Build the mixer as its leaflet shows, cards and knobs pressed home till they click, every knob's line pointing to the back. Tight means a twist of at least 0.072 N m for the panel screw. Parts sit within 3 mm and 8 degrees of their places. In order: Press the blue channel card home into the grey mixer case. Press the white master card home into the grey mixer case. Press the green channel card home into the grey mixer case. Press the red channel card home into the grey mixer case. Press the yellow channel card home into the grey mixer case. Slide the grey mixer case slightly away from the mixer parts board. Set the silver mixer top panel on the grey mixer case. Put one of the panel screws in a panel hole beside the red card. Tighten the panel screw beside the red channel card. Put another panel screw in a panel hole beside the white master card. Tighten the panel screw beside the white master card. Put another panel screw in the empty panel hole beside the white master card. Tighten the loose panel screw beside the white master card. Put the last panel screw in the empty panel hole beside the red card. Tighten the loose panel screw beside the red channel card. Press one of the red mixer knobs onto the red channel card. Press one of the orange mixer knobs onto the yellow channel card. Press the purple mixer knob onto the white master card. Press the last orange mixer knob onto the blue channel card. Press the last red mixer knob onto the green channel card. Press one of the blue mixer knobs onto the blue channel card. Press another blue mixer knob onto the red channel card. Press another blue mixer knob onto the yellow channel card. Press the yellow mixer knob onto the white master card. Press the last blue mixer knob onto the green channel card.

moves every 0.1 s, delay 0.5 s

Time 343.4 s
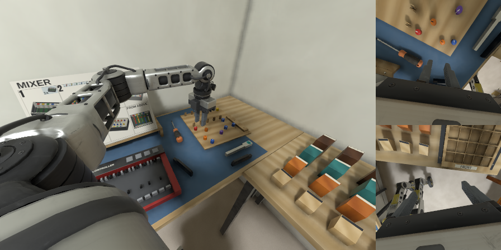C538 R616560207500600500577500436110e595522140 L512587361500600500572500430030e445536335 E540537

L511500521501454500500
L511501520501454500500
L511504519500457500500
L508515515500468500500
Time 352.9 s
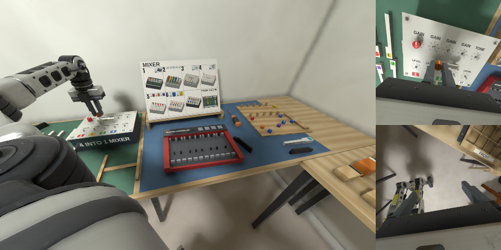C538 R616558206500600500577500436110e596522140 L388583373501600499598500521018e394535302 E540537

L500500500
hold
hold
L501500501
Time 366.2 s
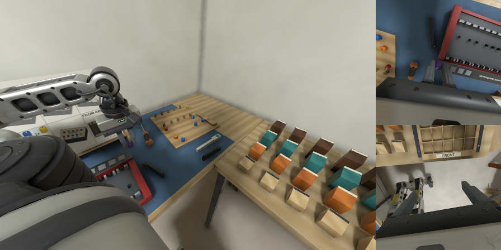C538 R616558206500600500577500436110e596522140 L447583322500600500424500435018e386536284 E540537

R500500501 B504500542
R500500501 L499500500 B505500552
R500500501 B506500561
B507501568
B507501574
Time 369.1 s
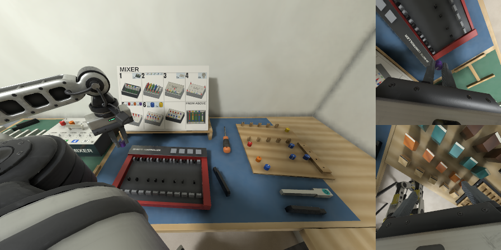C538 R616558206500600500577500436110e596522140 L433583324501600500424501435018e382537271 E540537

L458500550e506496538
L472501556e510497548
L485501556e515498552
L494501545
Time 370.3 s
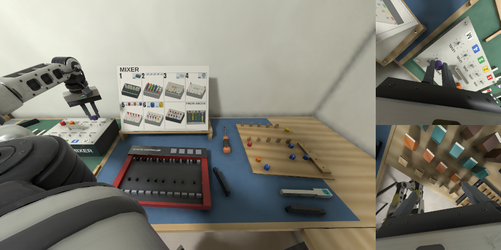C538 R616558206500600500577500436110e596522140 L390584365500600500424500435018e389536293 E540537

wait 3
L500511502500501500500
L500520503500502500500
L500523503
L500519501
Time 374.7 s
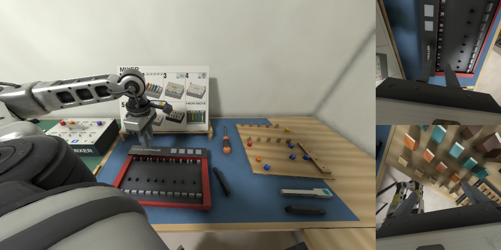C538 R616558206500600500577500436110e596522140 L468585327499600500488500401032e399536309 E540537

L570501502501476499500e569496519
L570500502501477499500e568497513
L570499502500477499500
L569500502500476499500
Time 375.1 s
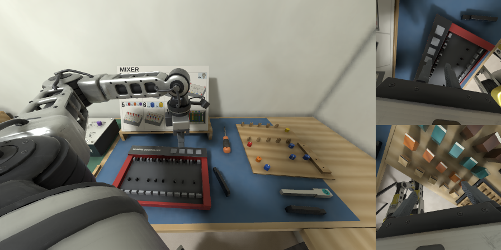C538 R616558206500600500577500436110e596522140 L498585327499600500522500402032e427537329 E540537

L569501503501476500500
L570500503501477500500
L569502503501477499500
L561510503501479499500
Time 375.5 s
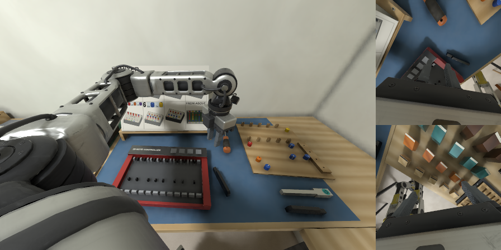C538 R616558206500600500577500436110e596523140 L524585328499600500550500413032e449536335 E540537

L550521503500483499500
L532533503500489499500
L515540503501494499500
L504537503
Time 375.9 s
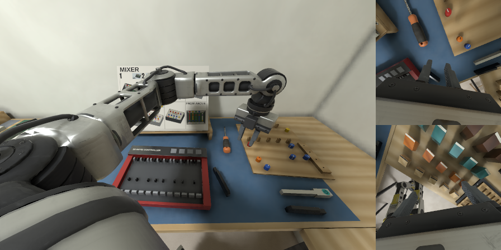C538 R616558206500600500577500436110e596522140 L554585328499600500576500435032e479535332 E540537

L501528502
L500515502
L499505501
hold
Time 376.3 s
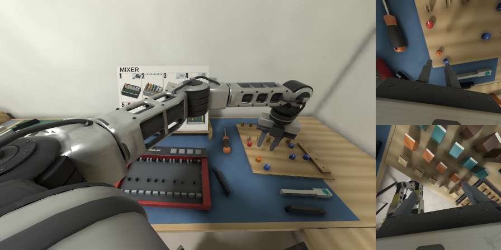C538 R616558206500600500577500436110e595522140 L572596329499600499588500453032e500539321 E540537

hold
hold
hold
hold
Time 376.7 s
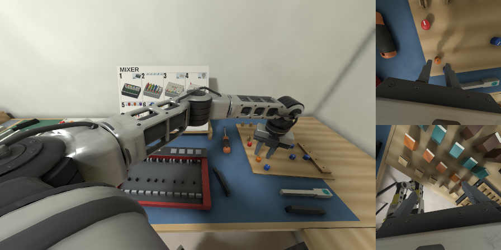C538 R616558206500600500577500436110e596522140 L573606329500600500589500454032e502545319 E540537

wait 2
L499508500
L499516499
L499519499
L500515500
L500509500
hold
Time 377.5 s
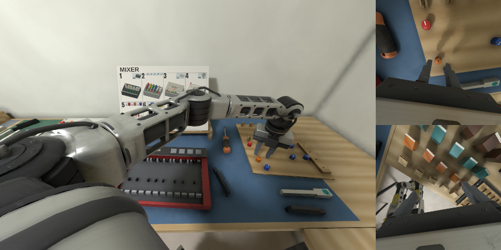C538 R616558206500600500577500436110e596522140 L573607329500600500589500454032e501545320 E540537

L500500500
L500500500500500500468
hold
hold
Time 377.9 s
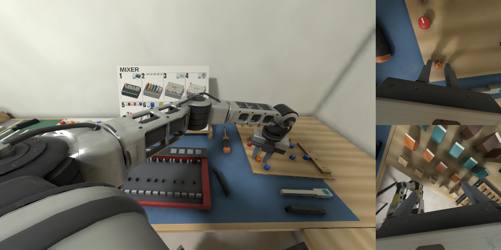C538 R616558206500600500577500436110e596522140 L572613329500600500589500454032e501548319 E540537

hold
hold
hold
L500488500
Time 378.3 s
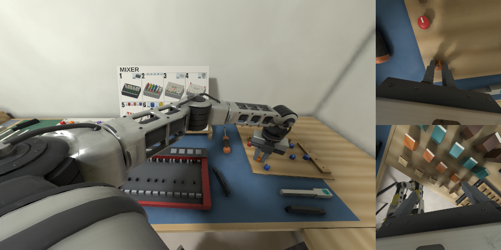C538 R616558206500600500577500436110e596522140 L572613329500600500589500454018e501548319 E540537

L500475500500498500500
L500460501500487500500
L498451500500475500500
L490446499500468500500
L477450499500469501500
L458468499499480501500
L442488498499492500500
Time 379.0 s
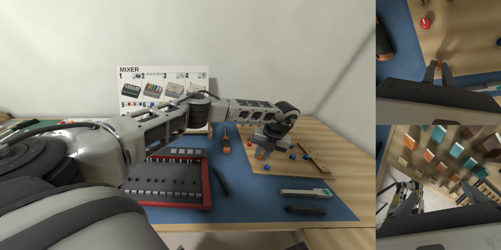C538 R616558206500600500577500436110e596522140 L572606329500600500590500456018e501544320 E540537

L432499498
L430501497
L430501496
L429502496
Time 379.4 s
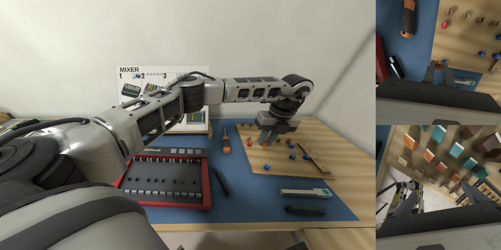C538 R616558206500600500577500436110e595522140 L566585329500600501600500498018e491535327 E540537

L429502497
L430501497
L430501497
L429501497
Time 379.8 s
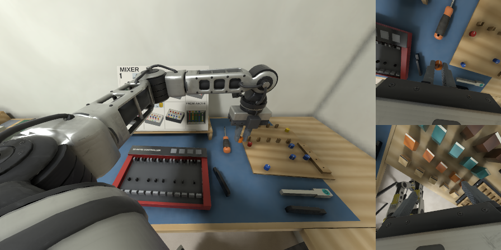C538 R616558206500600500577500436110e596522140 L538583328501600501600499501018e462536335 E540537

L429501497
L430501497
L430501497
L430501497e442498440
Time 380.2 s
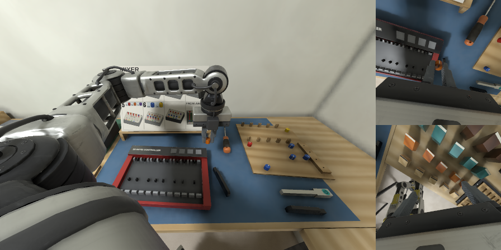C538 R616558206500600500577500436110e596522140 L508583326501600500600499501018e432536331 E540537

L430501497e449500433
L430500497e459503429
L430500493e468503426
L431500490e479503427
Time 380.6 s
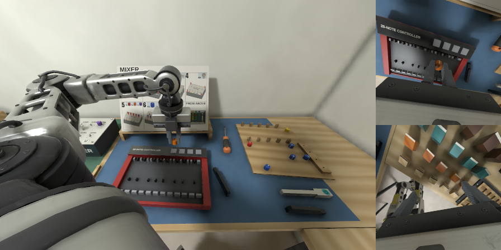C538 R616558206500600500577500436110e596522140 L482583325501600500600499501018e410536319 E540537

L432500494e488504435
L433500501e495503449
L436500515e499501474
L439500529e500499497
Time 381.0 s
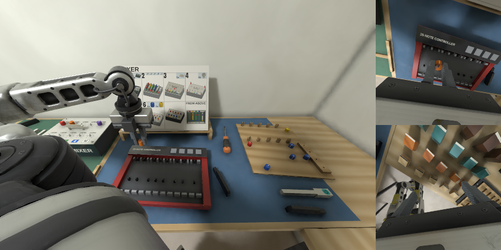C538 R616558206500600500577500436110e596523140 L452583324501600500600499501018e388536291 E540537

L440500536e500497511
L441500538e501497520
L445500543e502497530
L451501549e505497541
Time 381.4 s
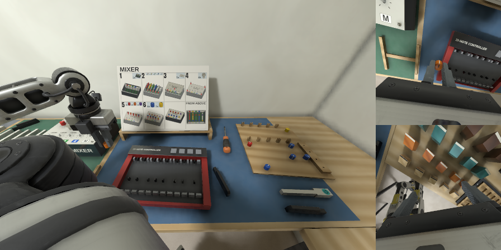C538 R616558206500600500577500436110e596523140 L423583322501600500600499501018e382538263 E540537

L463501556e510497551
L476501558e516497557
L489501549
L497501535
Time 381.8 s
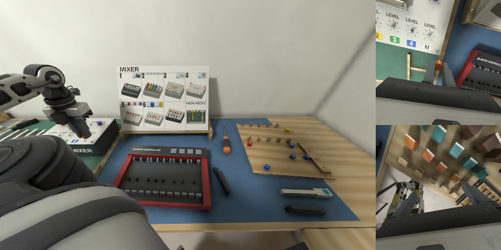C538 R616558206500600500577500436110e596523140 L394583337501600499600499501018e382537269 E540537

L501500520
hold
L501500502
hold
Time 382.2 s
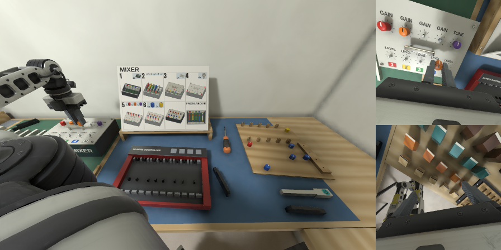C538 R616558206500600500577500436110e596523140 L380584356501600499600499501018e386536285 E540537

L500501501
L500509501
L501519501
L501522501
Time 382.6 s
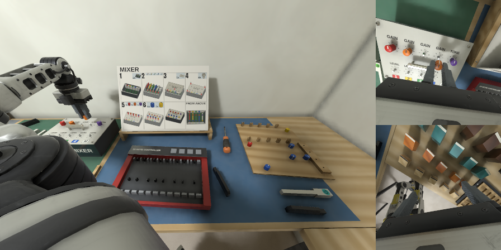C538 R616558206500600500577500436110e596523140 L379584366500600500600500501018e390535295 E540537

L500519501
L500517501
L500516501
L500513501
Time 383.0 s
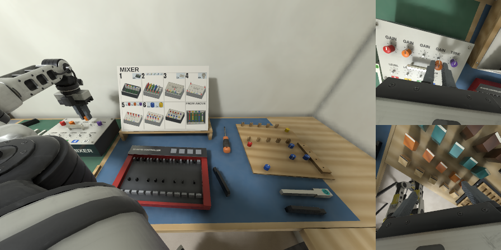C538 R616558206500600500577500436110e596523140 L379587366500600500600500501018e390535295 E540537

hold
hold
hold
L499505501
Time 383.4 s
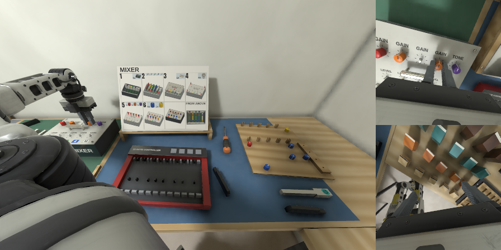C537 R616558207500600500577500436110e595523141 L379593367500600501600500501018e389536296 E540537

L499499501
L500498501
L500497501500500500512
hold
hold
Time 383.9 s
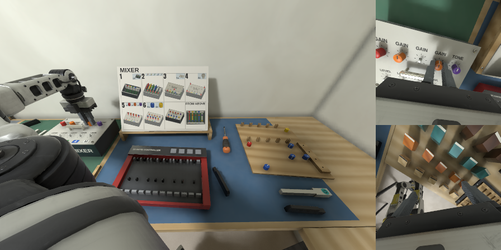C537 R616558207500600500577500436110e595523141 L379593366500600500600500501018e390536295 E540537

hold
L500498500
L501487499
L501477493501502500500e495501492
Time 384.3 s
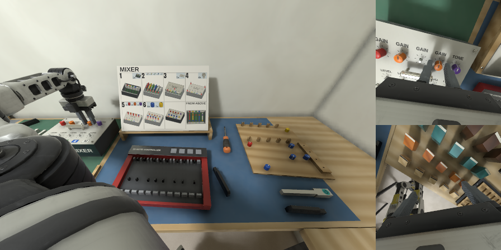C538 R616558206500600500577500436110e596523140 L380593366500600500600500501030e390536295 E540537

L501481471502510500500e485503467
L505492448502517499500e479504442
L519498439502516498500e483504435
L536500443502512498500e489504442
L550501452501508499500e495503455
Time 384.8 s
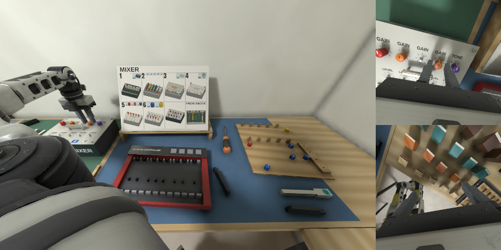C538 R616558206500600500577500436110e596523140 L380589366500600500600500500030e389535293 E540537

L557501457e498502467
L560501460499502499500e500502477
L561500462499502499500e500502484
L564500469500503499500e500501499
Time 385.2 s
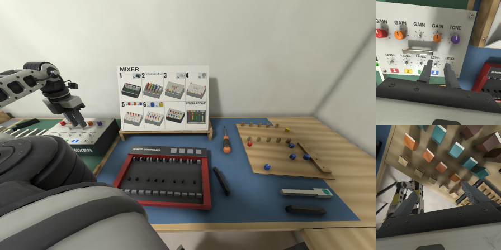C538 R616558206500600500577500436110e596523140 L383585348501600503598499482030e383536275 E540537

L566501479500503499500e500500519
L569501495500504499500e502498546
L570501507500505499500e508496568
L571501507500505499500e516496576
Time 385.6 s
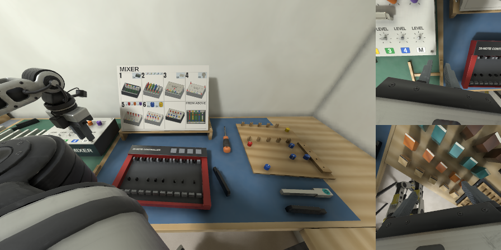C538 R616558206500600500577500436110e596522140 L409585327502600504597500474030e382538258 E540537

L572501502500505499500e526497577
L572500497500505499500
L571500496500505499500
L571500497501504499500
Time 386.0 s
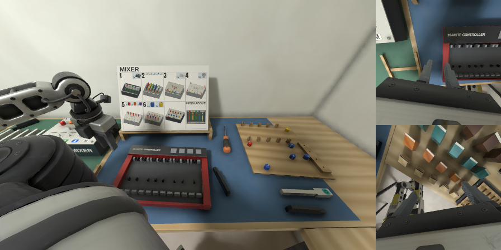C538 R616558206500600500577500436110e596523140 L437585322502600506595500469030e383537275 E540537

L571500500501504499500
L571500504501504499500
L571500508501504499500e571499539
L570500514501504499500e569495527
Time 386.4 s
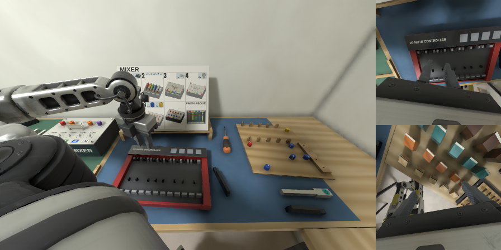C538 R616558206500600500577500436110e596523140 L463585322503600506593500463030e393536300 E540537

L569500519501504499500
L567500524501503499500
L566501528501503499500
L565500530501503499500
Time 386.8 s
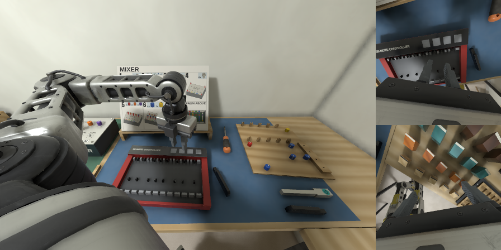C538 R616558206500600500577500436110e596523140 L493585322503600506590500457030e420536326 E540537

L564500530501503499500
L561500530501503499500
L558500529
L551505525501502499500
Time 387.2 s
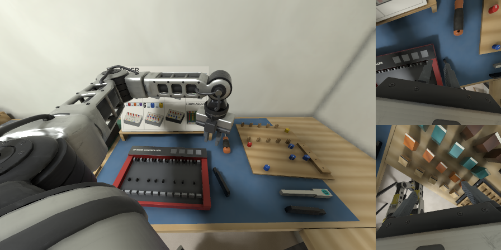C538 R616558206500600500577500436110e595522140 L523586329504600507588500453030e449536335 E540537

L543512522501502499500
L534521519502502500500
L521532513
L510540508
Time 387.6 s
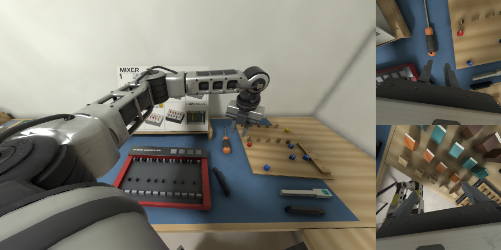C538 R616558206500600500577500436110e595522140 L553586343505600507586500449030e482536331 E540537

L502537506
L500527503
L499513502
hold
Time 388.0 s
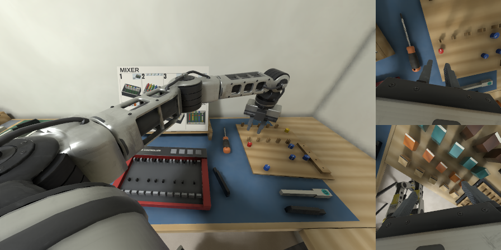C538 R616558206500600500577500436110e595522140 L569591349505600507585500447030e498537323 E540537

L499500501
hold
L500503500500501500500
L499510500500504500500
